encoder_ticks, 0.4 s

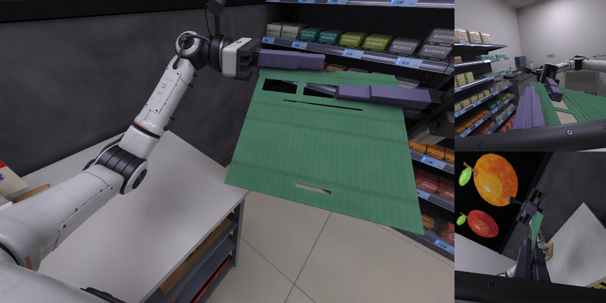R joints 102 56 -102 94 7 53 -22, 484 -64 387, -1 100 -1, 34 -1 -94, 1. L joints 61 17 -22 79 -68 73 -46, 545 -12 418, 0 -100 0, -100 0 3, 0. Torso joints 402. Base. Head 19 42. Camera 149 27 518, 70 24 -67, 33 -95 0
3210,2688,887,3123,2132,2651,1792,1,2737,2240,1803,2942,1272,2880,1528,0,402,0,0,2048,2265,2525

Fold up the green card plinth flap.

3196,2702,891,3147,2134,2639,1775,0,2749,2264,1765,2940,1306,2857,1828,0,402,0,0,2048,2265,2525
